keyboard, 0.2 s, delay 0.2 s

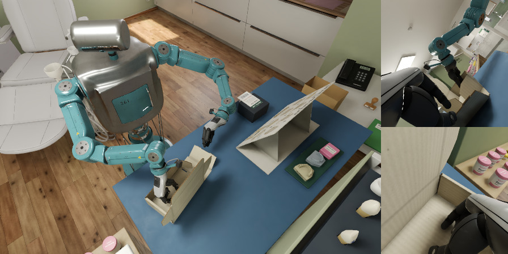R -123 874 356, 43 90 9, -47 30 -83, 21, tips 15 22 124, 15 72 124, 6 43 75. L 25 832 571, -27 73 -63, 50 67 55, 1, tips 15 -34 123, 16 -57 124, 6 -44 74. Base. Camera 898, -5 77 63, 100 6 0

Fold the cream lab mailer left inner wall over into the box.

R> z3 L> a2 f6 s4 z8
